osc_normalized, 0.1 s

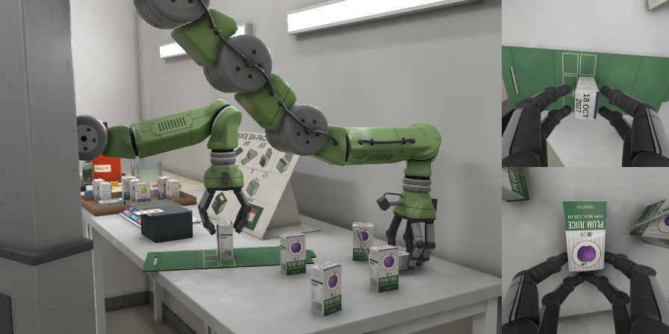R 533 -459 21, -7 5 -100, 59 81 0, 46, tips 18 -31 146, 18 31 147, -18 8 147, -18 -8 147. L 380 -65 78, 0 0 -100, 68 -73 0, 44, tips 18 30 146, 18 -30 146, -18 -30 147, -18 30 146. Base. Camera -651 -881 387, 81 58 -13, 58 -82 -2

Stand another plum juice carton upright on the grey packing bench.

[0.000, 0.000, 0.000, 0.000, 0.000, 0.000, 0.31, 0.000, 0.011, 0.000, 0.000, -0.016, -0.003, 0.000, -0.005, -0.006, 0.000, 0.008, -0.006, 0.000, 0.000, 0.000, 0.000, 0.000, 0.000, 0.29, 0.000, 0.000, 0.000, 0.000, 0.000, 0.000, 0.000, 0.000, 0.000, 0.000, 0.000, 0.000, 0.000, 0.000, 0.000]
